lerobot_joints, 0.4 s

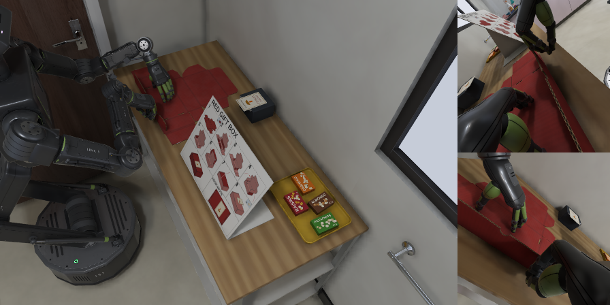R joints 52 11 -72 108 17 -101 73, 439 37 52, 2 0 -100, 100 4 2, 0, tips 14 39 124, 21 48 125, 4 48 124, -12 51 122, -28 53 110. L joints 39 19 -14 74 60 -94 -65, 534 180 15, 1 -1 -100, -18 98 -2, 96, tips 13 9 123, 20 -102 125, 2 -102 124, -13 -103 122, -28 -101 104. Torso joints 393. Base. Camera 284 -1075 1188, 27 55 -79, 91 -41 3
{"right_j1.pos": 51.8, "right_j2.pos": 10.8, "right_j3.pos": -71.6, "right_j4.pos": 108.4, "right_j5.pos": 17.1, "right_j6.pos": -101.0, "right_j7.pos": 73.0, "right_grip.pos": 0, "right_thumb_x.pos": 14.4, "right_thumb_y.pos": 38.8, "right_thumb_z.pos": 124.1, "right_index_x.pos": 20.9, "right_index_y.pos": 48.3, "right_index_z.pos": 124.9, "right_middle_x.pos": 4.2, "right_middle_y.pos": 48.0, "right_middle_z.pos": 124.0, "right_ring_x.pos": -12.5, "right_ring_y.pos": 50.7, "right_ring_z.pos": 122.0, "right_little_x.pos": -27.9, "right_little_y.pos": 53.4, "right_little_z.pos": 109.6, "left_j1.pos": 39.1, "left_j2.pos": 18.9, "left_j3.pos": -13.6, "left_j4.pos": 74.2, "left_j5.pos": 60.2, "left_j6.pos": -94.4, "left_j7.pos": -64.6, "left_grip.pos": 100, "left_thumb_x.pos": 13.2, "left_thumb_y.pos": 9.4, "left_thumb_z.pos": 123.5, "left_index_x.pos": 20.4, "left_index_y.pos": -101.9, "left_index_z.pos": 125.4, "left_middle_x.pos": 1.9, "left_middle_y.pos": -101.7, "left_middle_z.pos": 124.1, "left_ring_x.pos": -12.6, "left_ring_y.pos": -102.9, "left_ring_z.pos": 121.6, "left_little_x.pos": -28.3, "left_little_y.pos": -101.3, "left_little_z.pos": 104.0, "t1.pos": 393.5, "forward.pos": 0.0, "left.pos": 0.0, "turn_left.pos": 0.0}

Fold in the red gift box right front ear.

{"right_j1.pos": 50.9, "right_j2.pos": 7.8, "right_j3.pos": -73.5, "right_j4.pos": 110.3, "right_j5.pos": 15.1, "right_j6.pos": -107.8, "right_j7.pos": 79.0, "right_grip.pos": 0, "right_thumb_x.pos": 14.7, "right_thumb_y.pos": 44.3, "right_thumb_z.pos": 122.5, "right_index_x.pos": 21.1, "right_index_y.pos": 50.0, "right_index_z.pos": 124.8, "right_middle_x.pos": 4.0, "right_middle_y.pos": 48.8, "right_middle_z.pos": 124.8, "right_ring_x.pos": -12.5, "right_ring_y.pos": 51.1, "right_ring_z.pos": 122.0, "right_little_x.pos": -27.8, "right_little_y.pos": 53.4, "right_little_z.pos": 109.6, "left_j1.pos": 38.0, "left_j2.pos": 19.6, "left_j3.pos": -14.4, "left_j4.pos": 75.5, "left_j5.pos": 61.9, "left_j6.pos": -97.3, "left_j7.pos": -67.0, "left_grip.pos": 99, "left_thumb_x.pos": 14.8, "left_thumb_y.pos": 7.7, "left_thumb_z.pos": 124.1, "left_index_x.pos": 20.6, "left_index_y.pos": -101.8, "left_index_z.pos": 125.8, "left_middle_x.pos": 3.9, "left_middle_y.pos": -102.4, "left_middle_z.pos": 125.0, "left_ring_x.pos": -12.6, "left_ring_y.pos": -102.9, "left_ring_z.pos": 121.5, "left_little_x.pos": -28.3, "left_little_y.pos": -101.4, "left_little_z.pos": 104.2, "t1.pos": 393.6, "forward.pos": 0.1, "left.pos": 0.0, "turn_left.pos": 0.0}
